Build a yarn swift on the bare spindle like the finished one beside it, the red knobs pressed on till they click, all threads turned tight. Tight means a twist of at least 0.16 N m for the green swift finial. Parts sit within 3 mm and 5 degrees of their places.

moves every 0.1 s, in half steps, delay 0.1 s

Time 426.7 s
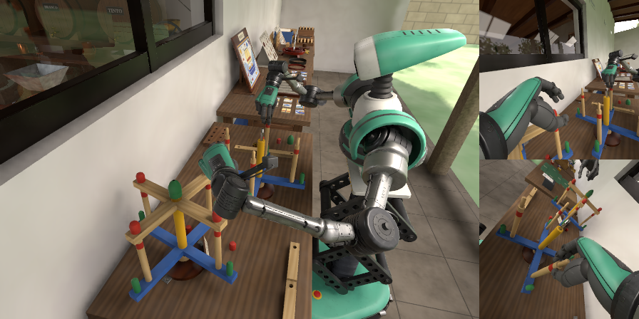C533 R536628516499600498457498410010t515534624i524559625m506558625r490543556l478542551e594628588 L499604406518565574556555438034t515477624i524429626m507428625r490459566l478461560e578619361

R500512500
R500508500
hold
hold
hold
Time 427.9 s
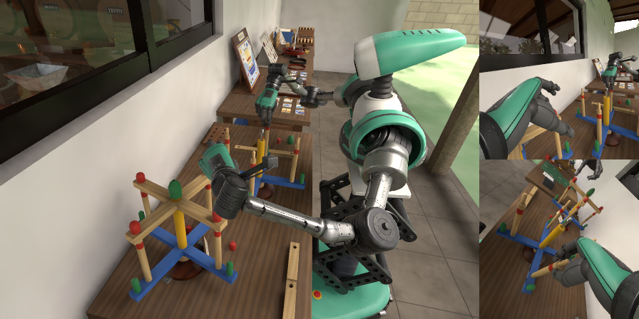C533 R536630516499600498457498410010t515534624i524559625m506558625r490543556l478542551e595628588 L499604406518565574556555438096t515510624i521397625m505398627r487414623l473427610e578619361

Lr500480498l499473495
Lr500490499l501492496
R500502500 Lr500495499l500496498
R501508502
R501512502
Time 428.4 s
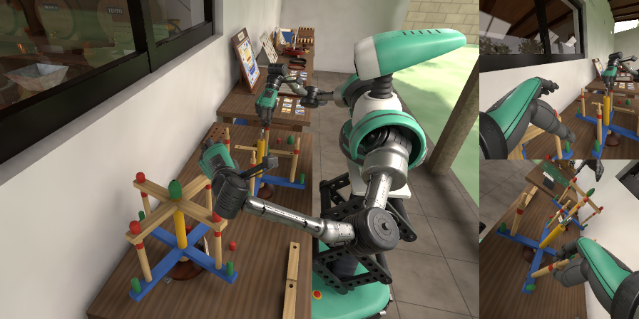C533 R536630516499600498457498410010t515534624i524559625m506558625r490543556l478542551e595629588 L499604406517565574556555438096t515512623i521395624m504393626r487393622l472397603e578619361

R500514500
R500510500502498499500t499505498i499497499m500498499
Rt500499500i500499500m500499500
Ri500501500m500501500
Rt500499500i500502500m500502500
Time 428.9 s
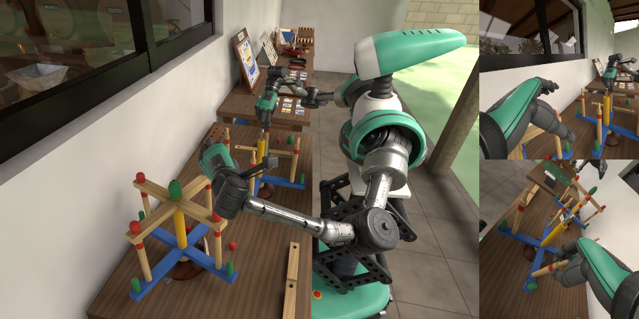C533 R536633517499600499458499409012t515532624i524560625m506559625r490543556l478542551e596629588 L499604406518565574556555438096t515513623i521395624m504393626r487393621l472396602e578619361

Rt500499500i500503500m500503500
hold
Rt500499500
Ri500501500m500503500r500500503l500499503
R500486500t500494500i500505500m500507500r500499504 L506504491497498499500t500498501i500503501m500501500r500503500l500502501
R500460500t500492500i500508500m500509500r500498507l501498506 L518510472493496500500t500492502i500506502m500503500e519506493
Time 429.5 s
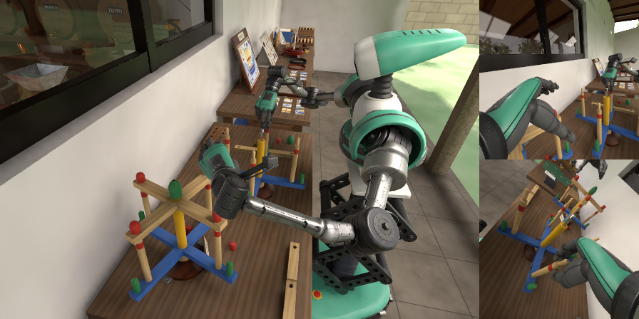C533 R536632517500600499458499409019t515530624i524564625m506564625r490542558l478541553e595629588 L499605406517565574556555438096t515512623i521395624m504393626r487394621l472396603e579619360

R502430503496504500500l500499503 L532518449490494499500t500495501i500507501m500505500r500505500l500503502e532510487
R504406510491508501500r500501504 L544526430487494498500t500494501r500505500l500502501
R509416534485510502500r500500502l500500502 L549530420483492499500t501496500i500503499m500508499r500505500l500505502
R520450574482512502500t500499501r500500502 L551530416483492499500i500503499m500510499r500506500l500503502
R529484607479512501500 L554534417483492499500t500493500i500508500m500512500r500509500l500506503
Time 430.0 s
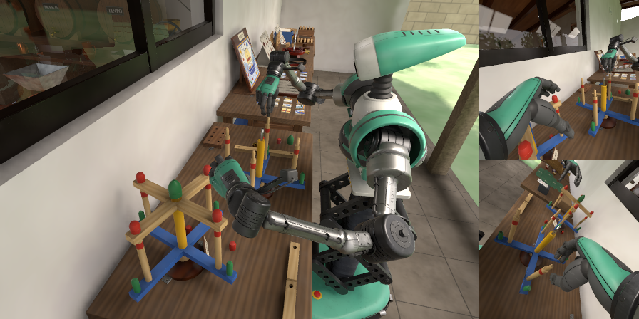C533 R537614521498600491453491412033t515523624i524571625m506571625r490541564l478540557e597624591 L508611390513573567561548437088t515505624i521403625m504401625r488401621l472403606e589623357

R530496620479512501500r500499501l500500502 L555534418481494500500t500492500i500506500m500506500r500511500l500507503
R529500619482512502500r500499501 L556538420480492498500i500509500m500508500r500513500l501509503
R530502616482512502500 L556548423479488497500t500496498i500505500m500505500r500505500l501510501
R529502614482512502500 L554560431479484497500t500492499i500509500m500510500r500505500l500510500e544534506
R529502614483510503500 L552568444476482496500t500488500i500505500m500505500r500505500l500504500e561528504
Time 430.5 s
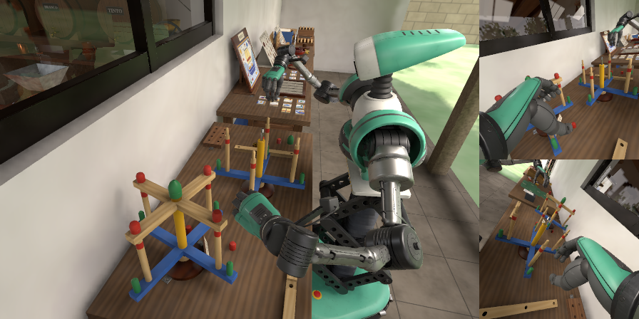C533 R546613553494596472443473422033t515523625i524571625m506571625r490540566l478540559e624625601 L523624367507584555568536436064t515494624i521415625m504415625r488415621l473417609e598632359

R526502602486508504500 L551578457475478494500t500494500i500505500m500505500l500503500e569534509
R522502581488506503500l501499500 L548588470474474493500t500496500i500505500m500504500r500505500e572548521
R513504551493504500500 L543594485477470493500i500501500m500500501r500503500l500502500e572558533
R505502523 L537598498477470493500t500493500i500504500m500501500
L535600507478468490500t500500501i500501500r500501500
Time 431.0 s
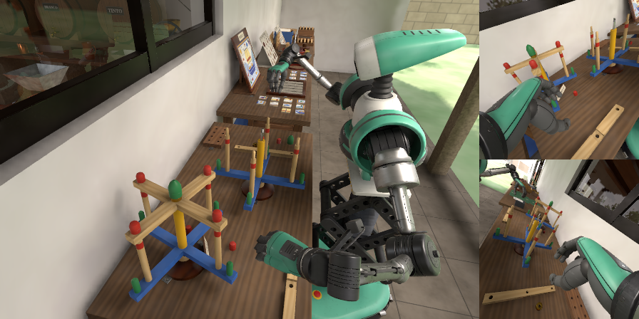C533 R550613570489593464440465428033t515523625i524571625m506571625r490540566l479539559e632628601 L534644360501592538583521447051t515486624i521421625m504420625r488421621l473420609e617644365

L534600509479468489500t500494500i500504500m500503500
R500502500500500500500 L532598510479470489500t500501500i500501500m500502500
L531596511481470488500
L525584510484474489500i500499500
L520564509488480491500
